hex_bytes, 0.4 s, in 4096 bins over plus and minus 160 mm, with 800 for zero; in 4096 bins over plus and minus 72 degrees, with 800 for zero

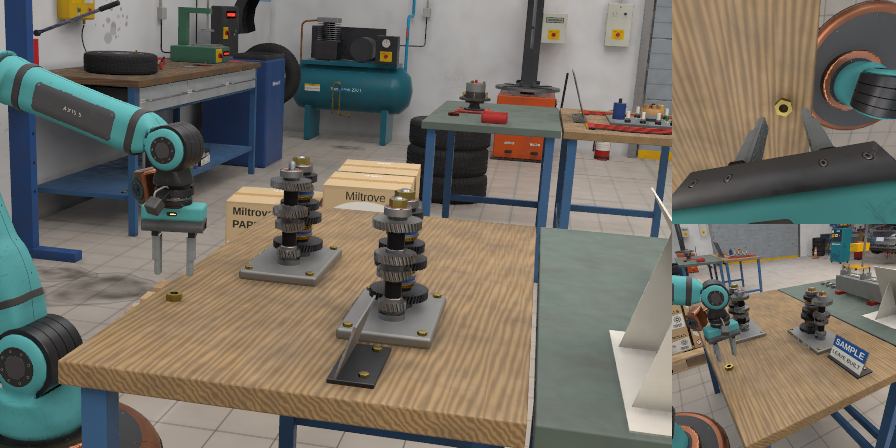R -275 475 1622, 0 100 0, -100 0 3, 47. Base. Camera 536, 1 23 97, 100 -5 0

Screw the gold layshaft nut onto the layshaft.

8028019A38008007F2924800800800
